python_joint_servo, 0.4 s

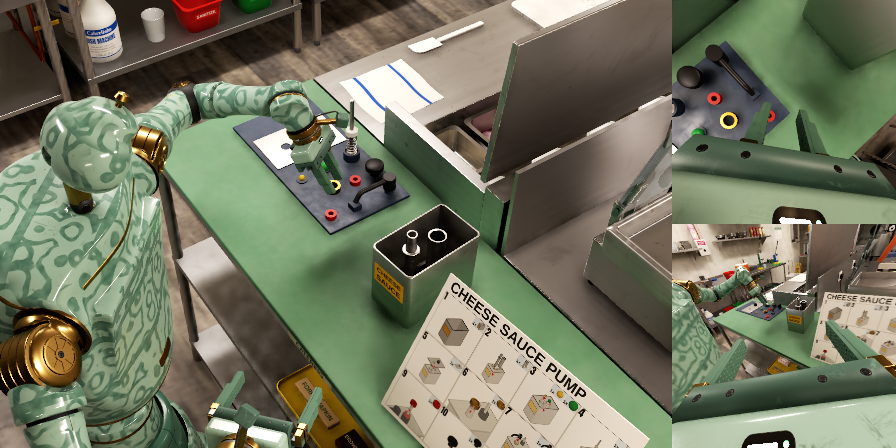R joints 43 46 8 108 -91 104 -72, 436 -249 351, 17 97 -19, 98 -16 11, 110. L joints -5 67 27 127 -141 105 -18, 411 418 137, 44 -10 -89, -19 -98 1, 36. Torso joints 327. Base. Camera 641 -960 1450, -11 69 -72, 99 15 -1
right.servo_j([0.751, 0.795, 0.141, 1.893, -1.595, 1.807, -1.253])
right.gripper.move(0.110)
left.servo_j([-0.092, 1.176, 0.463, 2.220, -2.457, 1.838, -0.316])
left.gripper.move(0.036)
torso.move(0.327)
base.move(0.000, 0.000, 0.000)

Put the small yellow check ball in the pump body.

right.servo_j([0.747, 0.795, 0.142, 1.894, -1.596, 1.806, -1.254])
left.servo_j([-0.422, 0.990, 0.804, 2.289, -2.635, 1.931, -0.270])
torso.move(0.329)
